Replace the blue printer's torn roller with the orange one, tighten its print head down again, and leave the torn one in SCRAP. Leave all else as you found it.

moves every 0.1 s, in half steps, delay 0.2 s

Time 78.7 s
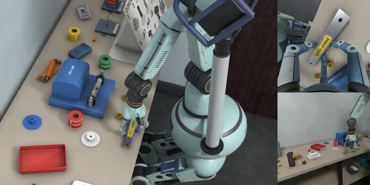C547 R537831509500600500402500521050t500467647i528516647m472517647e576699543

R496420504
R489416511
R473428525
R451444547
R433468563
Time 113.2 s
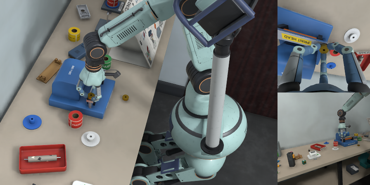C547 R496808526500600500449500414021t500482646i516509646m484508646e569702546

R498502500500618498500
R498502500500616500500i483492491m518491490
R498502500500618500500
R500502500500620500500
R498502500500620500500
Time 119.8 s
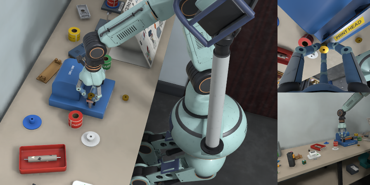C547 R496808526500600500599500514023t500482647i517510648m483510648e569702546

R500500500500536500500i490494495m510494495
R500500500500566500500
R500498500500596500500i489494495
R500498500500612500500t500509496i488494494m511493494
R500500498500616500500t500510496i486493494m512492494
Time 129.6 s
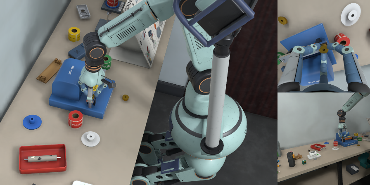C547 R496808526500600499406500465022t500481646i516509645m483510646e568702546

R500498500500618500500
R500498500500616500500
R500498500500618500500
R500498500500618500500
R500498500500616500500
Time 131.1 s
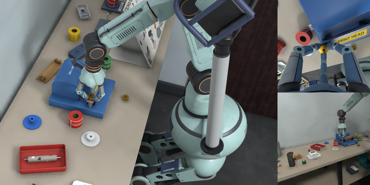C547 R496809526500600500592500540022t500481646i516509645m483510646e568702546

Rt500504498i494497497m507496497
hold
R500496500
Ri493497497
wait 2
Rt500502499i497498498m503498498
Rt500500501i500499500m501500500
Rt500498500i502501500m498501500
Rt500497500i502502500m497501500
R500498500
Ri502501500m498501500
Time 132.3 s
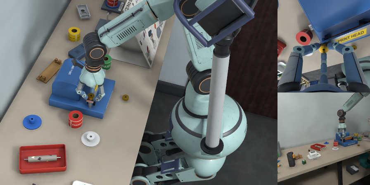C547 R496808526500600500592500540025t500479646i518510646m482511646e568702546

Rt500499500i502501500
Rt500498500m499501500
R500500500500486500500i502501500
R500500500500464500500i501501501
R500500500500434500500
R500500500500404500500m499500500
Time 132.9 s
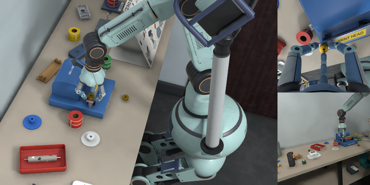C547 R496808526500600500590500544032t500476646i521512646m479512646e569702546

R500500500500390500500
R500500500500386500500
R500500500498382500500
R500500500498380500500
R500500500500382502500
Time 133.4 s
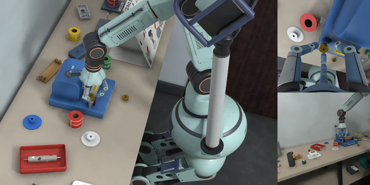C547 R496808526500600500524500597034t500475646i521512647m478512646e569702546

R500500500500382502500
R500500500500384500500
R500500500500384500500
R500500500500382500500
R500500500500382500500
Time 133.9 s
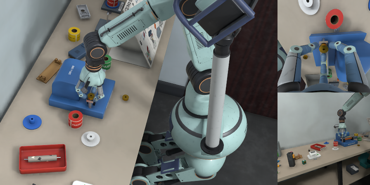C547 R496808526500600500423500564034t500475646i521512647m478512646e569702546

R500500500500382500500
R500500500500382500500
R500500500500382500500
R500500500500384500500
R500500500500382500500
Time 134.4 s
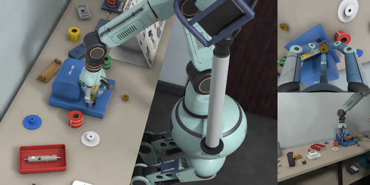C547 R496808526500600500409500459034t500475646i521512647m478512646e569702546

R500500500500380500500
R500500500500382500500
R500500500500382500500
R500500500500384500500
R500500500500384500500
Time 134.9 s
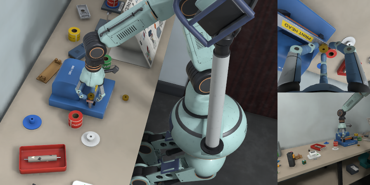C547 R496808526500600500497500400034t500475646i521512647m478512646e569702546

R500500500500384500500
R500500500500382500500
R500500500500384500500
R500500500498384500500
R500500500498408500500
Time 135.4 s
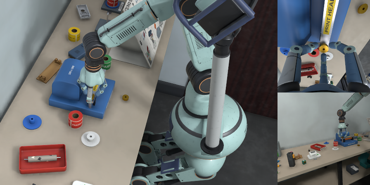C547 R496808526500600500589500453034t500475646i521512647m478512646e568702546

R500500500500456502500
hold
R500500500500500500500
hold
hold
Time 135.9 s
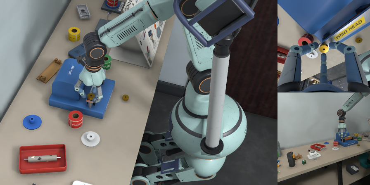C547 R496808526500600500599500515034t500475646i521512647m478512646e569702546

hold
hold
R502502500
hold
R500502500
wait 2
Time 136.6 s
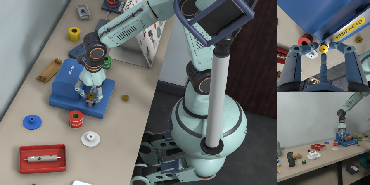C547 R497808526500600500599500515034t500475646i521512647m478512646e569702546

Rt500505500i495497500m505498500
Rt500511500i490494500m510495500
Rt500511500m510495500
Rt500501499i496498498m503498498
Rt500504496i492495494m506496495
Rt500508495i488493492m510494493
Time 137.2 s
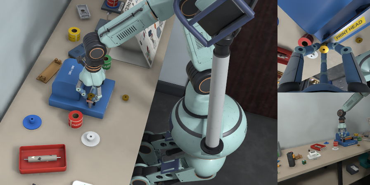C547 R496808526500600500599500515023t500481648i517510648m484510648e568702546

R500500500500504500500t500505498i493496496m506497497
R500498500500524500500t500505498
R500498500500550500500
R498498500500582500500
R498498500500606500500
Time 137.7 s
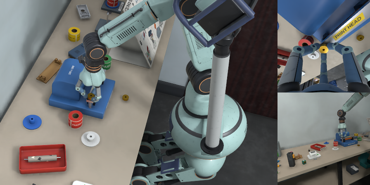C547 R496808526500600500600500501023t500480646i517509646m484510646e568702546

R500498500500614500500t500506497i491495495m507495496
R500498500500616500500t500507497i489494495m508494496
R500498500500616500500i489494494m509494495
R498498500500618498500
R498498500500616498500
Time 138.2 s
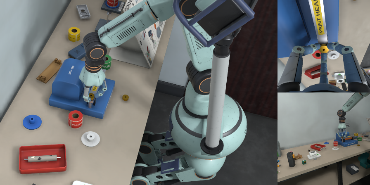C547 R496809526500600500554500416022t500481646i517509646m484510646e568702546

R498498500502618500500m508494496
R500498500502618500500
R500498500500616500500
R498498500500618500500
R498498500500620500500
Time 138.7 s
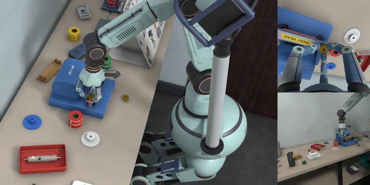C547 R496809526500600500449500414022t500481646i517509646m484509646e568702546

R500498500500618500500
R500498500500616500500
R500498500500618500500
R500498500500620500500t500508496i489496495
R500498500500616500500
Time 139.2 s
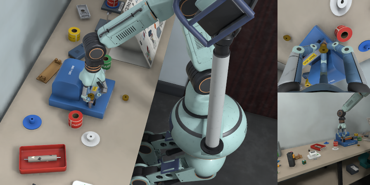C547 R496809526500600500400500509022t500480646i516508646m484509646e568702546

R500498500500618500500
R500498500500616500500
R500498500500616500500t500506497i491497496m506494496
R500498500502618500500t500504498i492500497m503493497
R500498500502620500500i490502497m503491497
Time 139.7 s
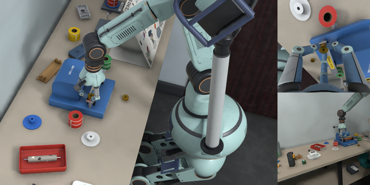C547 R496809526500600499463501593022t500481645i517507646m485511646e568702546

R500500500500616500500t500505498i488502496m503489496
R500500500500618500500t500507497i489499496m503486495
R500500498500618500500t500508497m503484495
R502500496500610500500i491501497m503482495
R502500496500570500500i489504497
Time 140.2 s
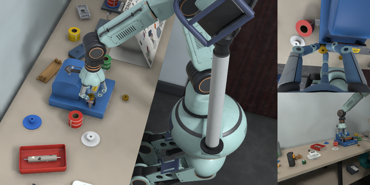C547 R496809527500600500568500574021t500481645i515506645m486514645e568702546

R500500496
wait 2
Rt500503499i495501499m504494498
Rt500499500i500499500m501500500
Rt500498500i502501500m498501500
Rt500497500i502502500m497500500
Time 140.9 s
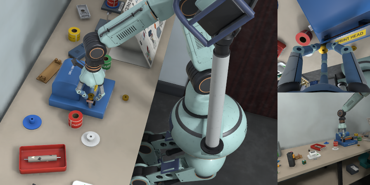C547 R496809527500600500592500540022t500481645i516507646m484512646e568702546

Rm497500500
Rt500499500
R500500500500488500500
R500500500500464500500i499501499
R500500500500434500500i499501499
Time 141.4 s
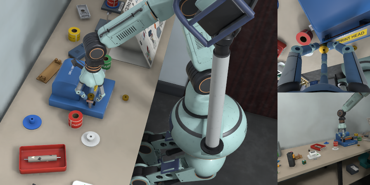C547 R496809526500600500591500541028t500478645i519508646m481513646e568702546

R500500500500410500500
R500500500500396500500
R500500500500392500500
R500500500500392500500i500499500
R500500500498392500500
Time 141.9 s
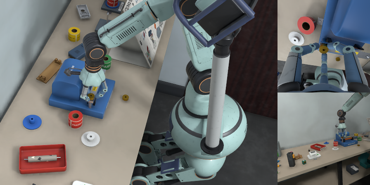C547 R496809526500600500539500592028t500478645i518510645m481513646e568702546

R500500500498392500500t500499501i502502501m499500500
R500500500500392500500t500498501i503502501
R500500500500392500500
R500500500500392500500i502502500m499499500
R500500500500394500500t500499500i501502500m498499500
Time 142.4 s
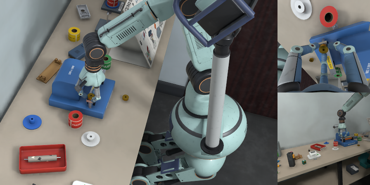C547 R496809526500600500441500580031t500477646i520510646m480513646e568702546

R500500500500392500500
R500500500498392500500
R500500500498392500500
R500500500500418500500
R500500500500460500500
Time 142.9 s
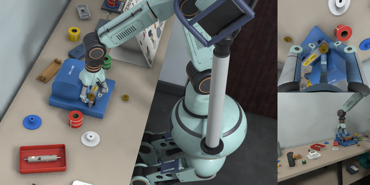C547 R496809526500600499400500491034t500476646i521512646m478512646e568702546

hold
Rt500499500
hold
Rt500511500i491495500m510495500
hold
Rt500508500i493496500m507496500
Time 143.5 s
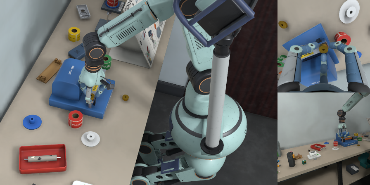C547 R496809526500600499407500464034t500475646i521512646m478512646e568702546

Rt500501498i498498498m502498498
Rt500505496i493495495m507495495
Rt500508495i490493493m511493493
R500500500500514500500m510494494
R500498500500538500500i491494495
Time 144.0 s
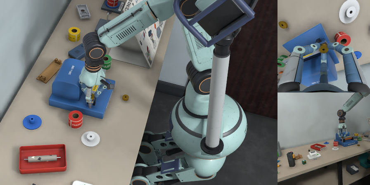C547 R496809526500600499407500464023t500480647i517510646m484509647e568702546

R500498500502564500500
R500498500502592500500i490496495m508493495
R500498500500608500500i489498495m506491495
R500498500500612502500
R500498498500612502500m504489496
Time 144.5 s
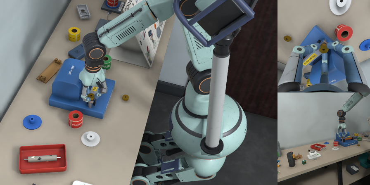C547 R496809526500600500400500510022t500481646i518507645m486512645e568702546

R498498498500612500500i486501495m503488496
R498500500500614500500
R500500502500614500500i487505497m504487496
R500498502500614500500i487508497m503484495
R500498502502612500500
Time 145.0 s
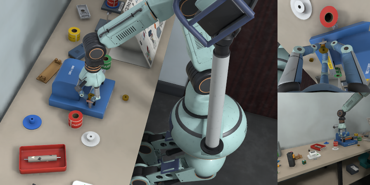C547 R496809526500600500459500591021t500481646i518502644m487513645e568702546

R502500500500590500500t501509496i489507497
R504500496500542500500i493502498
Ri498498499
R498500496500502500500i497496498m499483496
hold
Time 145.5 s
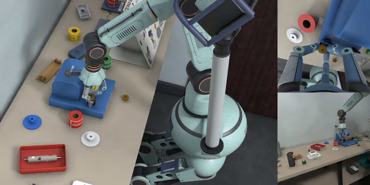C547 R496809527500600500539500592021t500480646i511512644m490514644e568702546

R498500498500524500500t500515492i490491493m507480492
R498500498500564500500t500519490i485488490m512478488
R498500498500590500500i485488490
R496500498500600500500i483490490m510477489
R496500502500580500500i482492490m507476490
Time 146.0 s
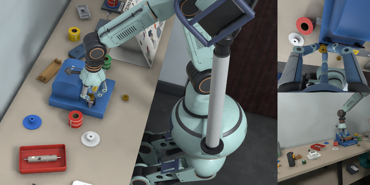C547 R497809526500600500559500581020t500480646i514510644m488512644e568702546

R496500502500538500500t501520490m505473490
Rt501521489i483497492m506472489
hold
hold
Rt500511495i492499496m506487494
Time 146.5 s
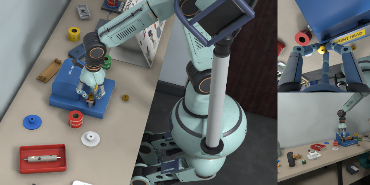C547 R497809527501600500592500540019t500480646i514505644m491514644e568702546

Rt500499500i500499500m501500500
Rt500498500i502501500m498501500
Rt500495500i503502500m495500500
Rt500494500i505504500m491501501
Rt500496501i506506502m488499502
Rm487498502
Rm492497501
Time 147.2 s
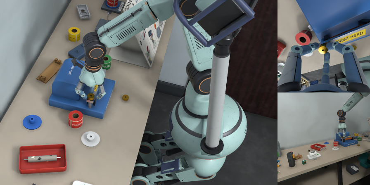C547 R496809527500600500592500539028t500476646i518508644m488518644e568702546

Rt500499500i501502501m497497501
hold
R500494500i501501500
R500482500
R510472505500494500500
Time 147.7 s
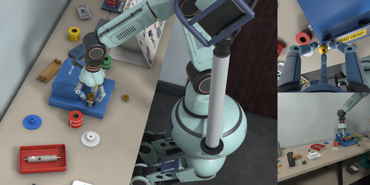C547 R496809526500600500592500539038t500473647i523513647m476514647e568702546

R525468515500480500500
R540474524500456500500
R551486534500426500500
R556496538500408500500
R558500540500402500500
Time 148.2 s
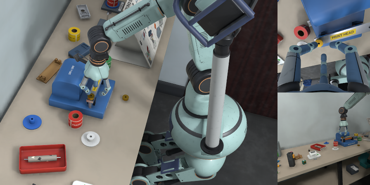C547 R501802529500600500584500555038t500473647i523513646m477514647e576699548

R558500538500400500500
R558500538500400500500
R556502538500402498500
R558504540500400498500
R553514536500402500500
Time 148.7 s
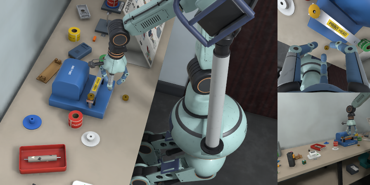C547 R517802540499600500508500600038t500473647i523513646m477514647e592695551

R549528533500400500500
R537544526502400498500
R523558514502400498500
R510564505500410500500
R504562502500426500500
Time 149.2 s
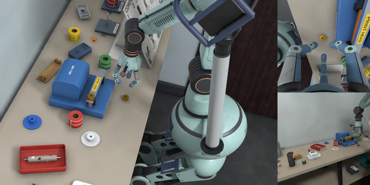C547 R531808549500600500424500566038t500473647i523513646m477514647e601694551

R502548502500450500500
R500532500500476500500
R500518500
hold
hold
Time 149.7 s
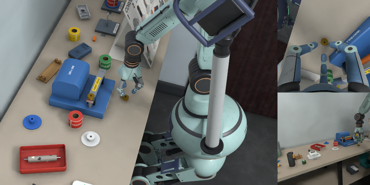C547 R532822550500600500401500513038t500473647i523513646m477514647e590695551

hold
R500508498
R498520496
R498530496
R498534496
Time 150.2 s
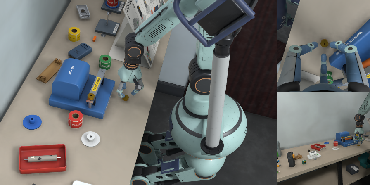C547 R532824550500600500401500513038t500473647i523513646m477514647e589696551

R500528498
R502520500
hold
R500502500
hold
